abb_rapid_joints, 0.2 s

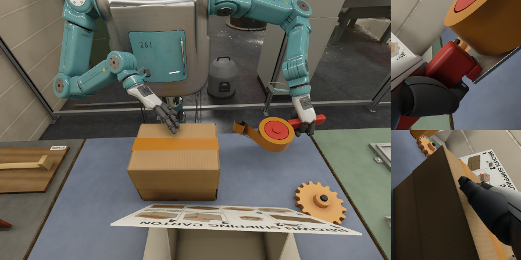R joints 33 24 -59 133 12 -81 24, 367 -7 166, 25 2 -97, 66 72 19, 30, tips 55 104 74, 27 144 95, 5 153 102. L joints -44 70 24 118 31 -49 48, 359 499 102, -1 14 -99, -97 -23 -3, 0, tips 38 -74 96, 19 -36 75, 5 -48 85. Torso joints 380. Base. Camera 839 125 616, -70 0 -71, 2 100 -2
T_ROB_R: MoveAbsJ [32.8,24.2,-59.4,133.1,12.1,-81.4,23.8], vmax, fine, tool0;
T_ROB_R: g_MoveTo 29.6;
T_ROB_R: Set_thumb [55.0,103.9,74.2];
T_ROB_R: Set_index [26.6,143.9,95.3];
T_ROB_R: Set_middle [4.7,153.1,101.6];
T_ROB_L: MoveAbsJ [-44.0,70.4,24.0,118.4,30.7,-49.3,48.2], vmax, fine, tool0;
T_ROB_L: g_MoveTo 0.0;
T_ROB_L: Set_thumb [38.3,-74.4,96.5];
T_ROB_L: Set_index [19.1,-36.4,75.3];
T_ROB_L: Set_middle [5.1,-48.4,85.3];
Set_torso [380.4];
Set_base [0.0,0.0,0.0];

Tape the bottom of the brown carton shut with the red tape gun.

T_ROB_R: MoveAbsJ [33.1,24.0,-59.1,133.6,12.5,-82.2,23.8], vmax, fine, tool0;
T_ROB_R: g_MoveTo 29.2;
T_ROB_R: Set_thumb [55.5,104.0,73.4];
T_ROB_R: Set_index [26.6,142.9,97.3];
T_ROB_R: Set_middle [4.7,153.1,101.5];
T_ROB_L: MoveAbsJ [-36.2,68.5,11.3,114.4,21.2,-49.8,56.0], vmax, fine, tool0;
T_ROB_L: Set_thumb [36.2,-87.0,82.0];
T_ROB_L: Set_index [19.8,-37.5,71.9];
T_ROB_L: Set_middle [5.1,-48.6,84.0];
Set_base [0.0,0.2,0.0];
